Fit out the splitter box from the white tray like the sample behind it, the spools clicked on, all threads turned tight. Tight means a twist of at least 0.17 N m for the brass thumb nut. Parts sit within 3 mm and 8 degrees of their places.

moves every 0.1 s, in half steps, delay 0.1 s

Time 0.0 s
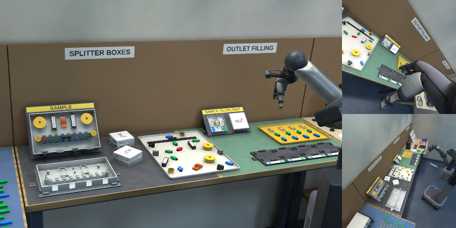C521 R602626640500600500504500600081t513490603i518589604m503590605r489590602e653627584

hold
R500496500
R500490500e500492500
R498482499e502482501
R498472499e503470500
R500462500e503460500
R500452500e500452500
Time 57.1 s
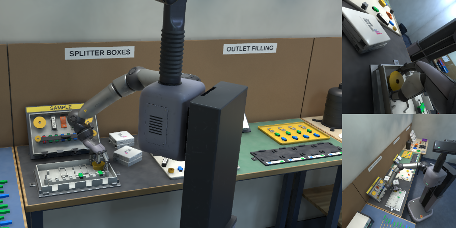C521 R439705648502600496586496450052t512507605i519571606m505572605r492534554e474618658

R499468502t502491499i501503500
R511440506500498500500t503491499
R532414511500496500500t502497500
R565410518500492500500t501505501i500498500m500497500
R600426526500486500500t500513500i499495500m500495499r500500498
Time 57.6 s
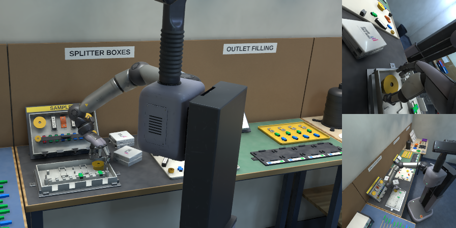C521 R442695649502600496587496451060t513500604i520574606m505572605r492534555e481609663

R626454531500482500500t500516500i499493500m500493499
R641476535500480500500t500503500i500495500m500495500r500500501
R645490536500478500500t500503500i500496500m500496501
R645496536502478501500t499503500i500495500m500496501
R647500538502478501500t500503500i500495500e657520508
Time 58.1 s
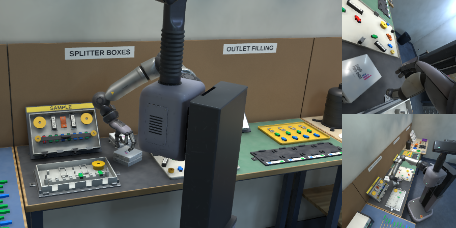C521 R469687657502600497593497463041t513512605i520566606m505565605r492534555e509603671

R647502538502478501500t500500499i500499500m500499500e668538491
R636516535504480501500t500505499i500496499m500496499r500500499
R622536530504482501500t500502500i500499500m500499500r500500499
R592550522504486501500t500504500i500497500m500497499
R560556515503490500500t500500501i501500500m500501500r500500501
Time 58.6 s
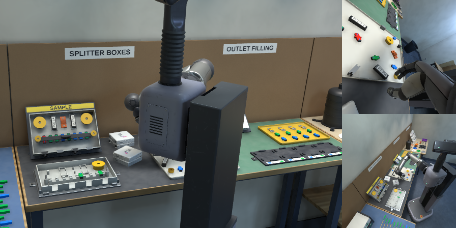C521 R498691664500600498597500477031t513517604i520562605m505561605r492534555e540613667

R531546507r500500501
R510532503t500499500i500501500
R503516500
R500508500
hold
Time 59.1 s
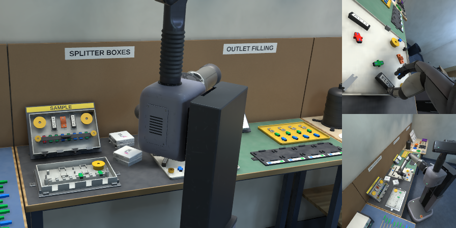C521 R504699666500600499598500481032t513517605i520562605m505561605r492534556e540613667

R498500499
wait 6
R498500499
hold
hold
R498498499
hold
hold
R499502504
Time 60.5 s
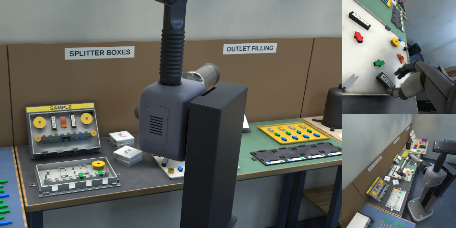C521 R504699666500600499598500481032t513517604i520562605m505561605r492534556e539613667

R499506507
R501516508
R501522506
R500526503
R499526502502498501500t500504500i500496500m500496500
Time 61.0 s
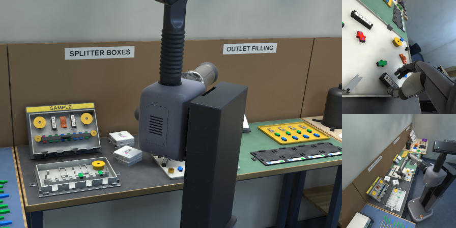C521 R504703668500600499598500481032t513517604i520562605m505561605r492534556e536612668

R500520500t500505500i500495500m500495500
R498514499t500505500i500495500m500495500
Rt500504500i500495500m500495500
Rt500504500i500495500m500495500
Rt500504500i500495500m500495500
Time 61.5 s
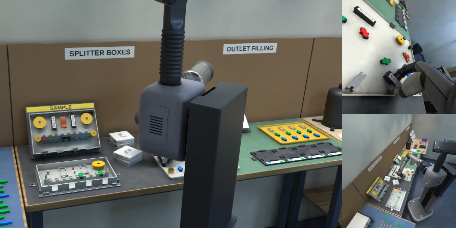C521 R504706668500600500598500481019t513523604i520555605m505554605r492534556e533612669

R500496497t500504500i500494500m500495500
R500478497t500499500i500494500m500499500
R495456496t500504499i500498499m500499499r500500499
R476428491500496500500t501510497i499498498m500497498r500500498
R450410483500490500500t501515496i499497498m500495498r500500497
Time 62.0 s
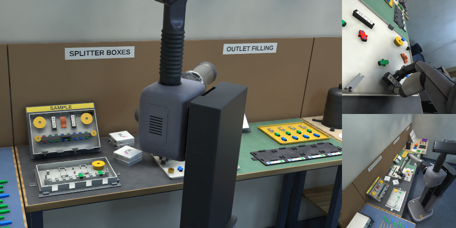C521 R503700667499600500598500482015t513524605i520551605m505552605r492534555e538612668

R411416470501482498500i499495498
R382436459501474498500i499493498m499494497r500500498
R361462453500470497500m499493497r500500498e334444521
R352482448498470499500r500500498
R350496444499470502500
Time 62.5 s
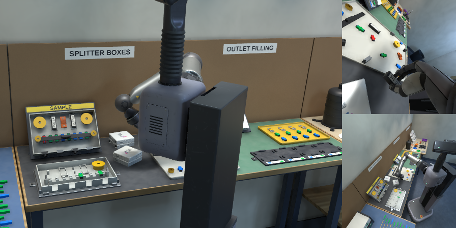C521 R479687660501600500600499499013t513526604i520552605m505552605r492534551e514603671

R351500443499468502500m500494498r500500498
R350500444499468502500
R350500444499468502500
R350500444499468502500i499494498r500501498
R353504447499468502500
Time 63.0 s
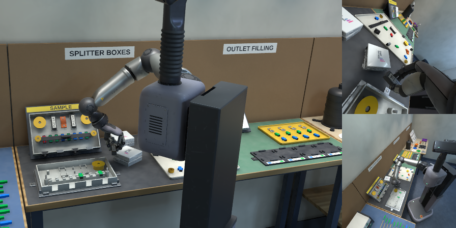C521 R447688649501600500597499523013t513526604i520552605m505552605r492534549e480602662

R369526452502472501500
R394552459502478501500
R434566473502486501500r500501499
R469564488500492503500
R491546498
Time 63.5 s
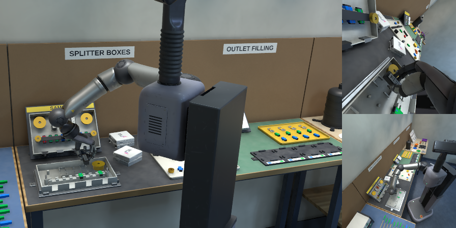C521 R426698642501600500593499537013t513526604i520552605m505552605r492536547e462612648

R502526501
R503512500
hold
hold
hold
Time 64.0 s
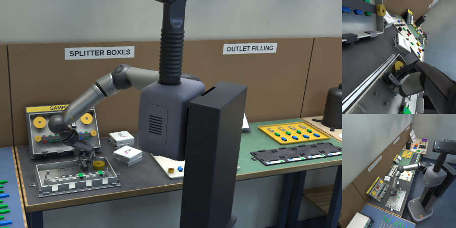C521 R426701642500600500593500537013t513526604i520552605m505552605r492536547e462614647

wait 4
R502498497
hold
hold
R501498498
hold
hold
R501502498497500498500
R501504498495500496500
R501506498
R501504498
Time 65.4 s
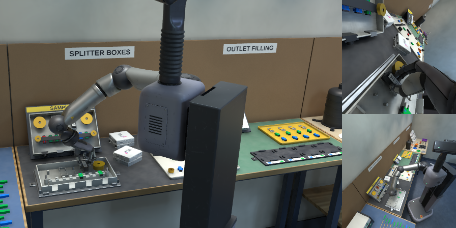C521 R426702642501600498593500537013t513526604i520552605m505552605r492536547e462615647

R500502500
R498502499
R497500498
R498500496
R501498496
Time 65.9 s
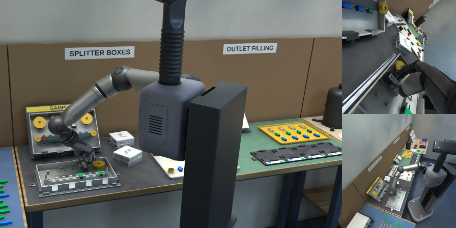C521 R426703642501600498593500537013t513526604i520552605m505552605r492536547e461616647

R504500495
R505500497
R504500501
R502498501
R499498502
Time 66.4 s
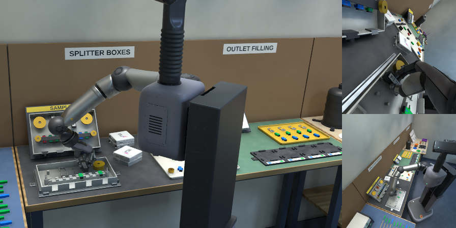C521 R426703642501600498593500537013t513526604i520552605m505552605r492536547e462615647

R497498498
R497500495
R499500494
R502500494
R502500497t502512496
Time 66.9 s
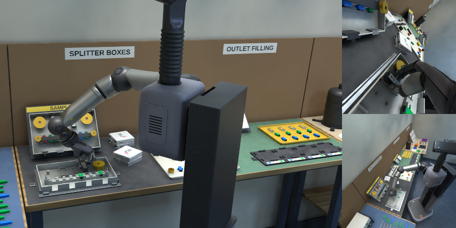C521 R426703642501600498593499537013t513526604i520552605m505552605r492536547e461616647

R503502500
hold
hold
hold
R501502498
R501504498t501509498i499495499m500495498
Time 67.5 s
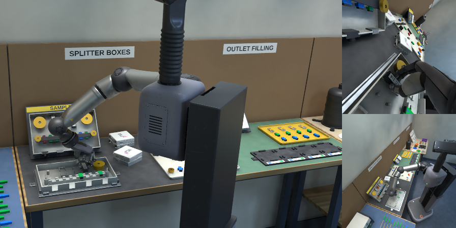C521 R426704642501600498593500537013t513526604i520552605m505552605r492536547e461616647

R500504497t500503499i500499499m500498499
R500502497t500499500i500501500m500501500
Rt500498500i500502500m500503500
R501500498t500497500i500504500m500504500
Rt500496500i500505500m500505500
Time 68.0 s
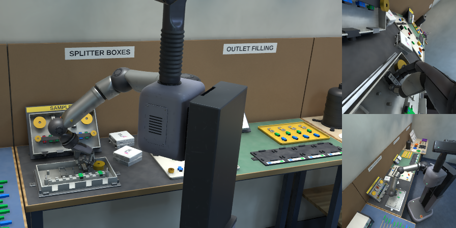C521 R426704642501600498593499537017t513523604i520553605m506553605r492536547e461617646

Rt500498500m500505500
Rt500499500i500502500m500506501
hold
Rm500506501
R503486500m500507501
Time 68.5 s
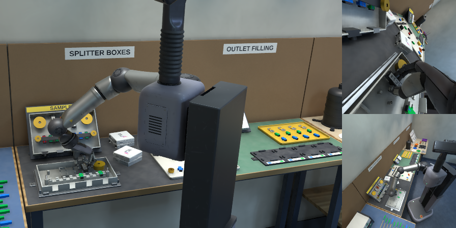C521 R426705642501600498593499537023t513521604i520557605m505554604r492536547e461617646

R503462500
R514434511500498500500m500507502
R533410529500494500500i500501500m500503501r500499502
R558414556500488500500t500498500i500503500m500501500r500499504
R583436582500482500500m500499499r500498505e594440575
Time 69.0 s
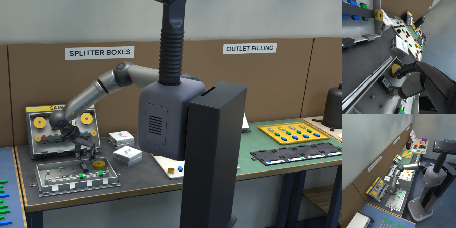C521 R429694645501600498592500539027t513521604i520558605m505562606r492535548e467607653

R602464600500478500500t500498500r500499505e611458576
R613484608500476500500r500499504
R616494611500474500500t500499500r500500503
R616498611500474500500
R615498609500476500500
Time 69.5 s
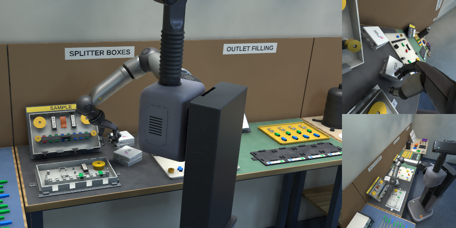C521 R451687667501600498584500554029t513519604i520560605m505561605r492534555e493600667

R614498611503476500500
R614500611503476500500
R615500612503476500500
R609512605502476501500
R600532595502478501500
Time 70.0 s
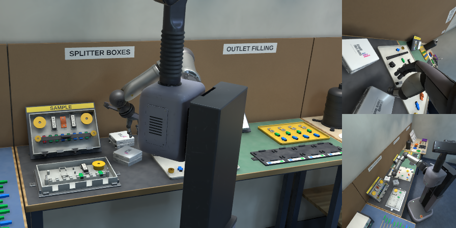C521 R476687692501600498573501568030t513518604i520560605m505561605r492534555e524603671

R579550574503482500500
R551558548
R526550526503494500500
R510532510
R502516504
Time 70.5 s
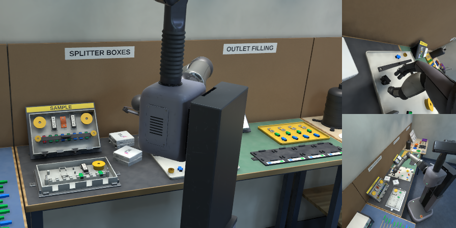C521 R489697704500600499566500575030t513518604i520560605m505561605r492534555e531608670

R500506500
R500502500
hold
hold
hold
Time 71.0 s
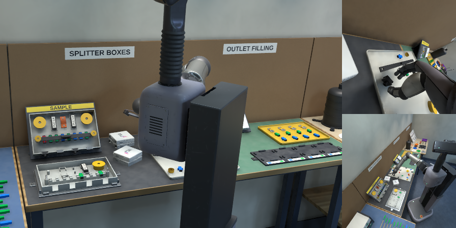C521 R489699705500600500566500576030t513518604i520560605m505561605r492534555e530607670

R500498497
hold
R494502501
R492506504500502500500
R491514505
R492520504
R494524501
R498524499
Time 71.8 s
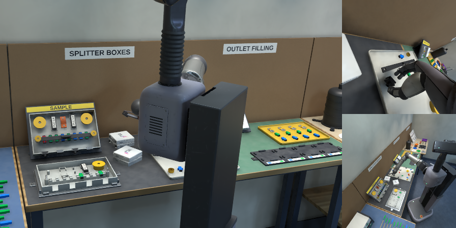C521 R488702706500600500566500575030t513518604i520560605m505561605r492534555e524607671

R498520499
R500514500t500504500i500496500m500496500
Rt500505500
Ri500496500m500496500
Rt500504500i500496500m500496500
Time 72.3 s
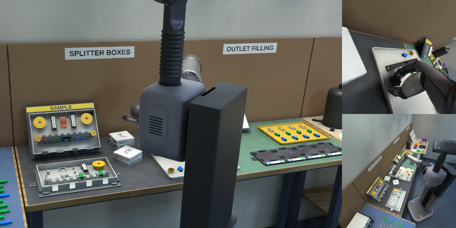C521 R488706706500600500566500575023t513522604i520557605m505557605r492534555e521607671

Rt500504500i500496500m500496500
Ri500496500m500496500
R500496497t500504500i500495500m500495500
R500478497t500501500i500499500m499500500
R498454493t500506498i499498499m500499499
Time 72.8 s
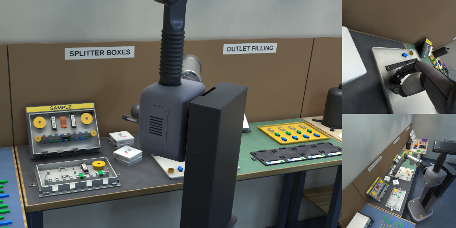C521 R488705706500600500566500575016t513524605i520553606m505553606r492534555e522607671

R489426476500494500500t501511496i499497498m500497498r500500498e567504490
R476410453500486500500t501513496i499494498m500494498
R457418419502474501500r500500497
R442438393502464501500t501510497i499493498
R432462374501458498500r500500498
